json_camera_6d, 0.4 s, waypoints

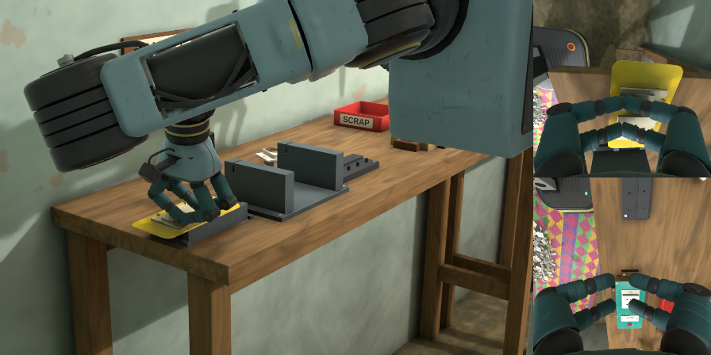R 264 -177 1501, 0 95 31, -79 -19 59, 14, tips 19 -15 109, 19 15 109, -19 15 109, -19 -15 110. L -104 63 1134, 1 88 47, -83 -26 50, 0, tips 19 7 109, 19 -5 108, -19 -5 107, -19 5 107. Base. Camera 434, 0 -95 -31
{"right": {"position": [0.264, -0.177, 1.501], "rotation": [-0.616, 0.242, -0.750, -0.788, -0.192, 0.586], "gripper": 0.014, "thumb": [0.019, -0.015, 0.109], "index": [0.019, 0.015, 0.109], "middle": [-0.019, 0.015, 0.109], "ring": [-0.019, -0.015, 0.110]}, "left": {"position": [-0.104, 0.063, 1.134], "rotation": [-0.562, 0.389, -0.730, -0.827, -0.257, 0.500], "gripper": 0.000, "thumb": [0.019, 0.007, 0.109], "index": [0.019, -0.005, 0.108], "middle": [-0.019, -0.005, 0.107], "ring": [-0.019, 0.005, 0.107]}, "base": [0.000, 0.000, 0.000]}

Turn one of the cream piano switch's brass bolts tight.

{"right": {"position": [0.264, -0.177, 1.501], "rotation": [-0.615, 0.239, -0.751, -0.789, -0.192, 0.584], "gripper": 0.013, "thumb": [0.019, -0.015, 0.109], "index": [0.019, 0.015, 0.109], "middle": [-0.019, 0.016, 0.109], "ring": [-0.019, -0.015, 0.110]}, "left": {"position": [-0.092, 0.070, 1.119], "rotation": [-0.989, 0.099, 0.113, 0.068, -0.370, 0.926], "gripper": 0.001, "thumb": [0.019, -0.004, 0.099], "index": [0.019, 0.009, 0.094], "middle": [-0.019, 0.009, 0.094], "ring": [-0.019, -0.009, 0.094]}, "base": [-0.001, 0.000, 0.000]}
